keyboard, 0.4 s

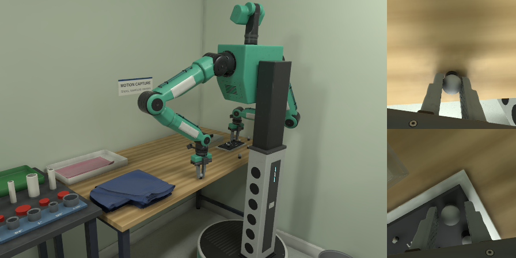R 321 663 2094, -7 99 12, 86 0 50, 36. L 57 681 1474, 0 100 -1, 81 0 58, 23. Base. Camera 702, 1 27 96, 100 -3 0

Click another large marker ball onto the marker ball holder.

R> r12 s1 L> r16 w2 x10
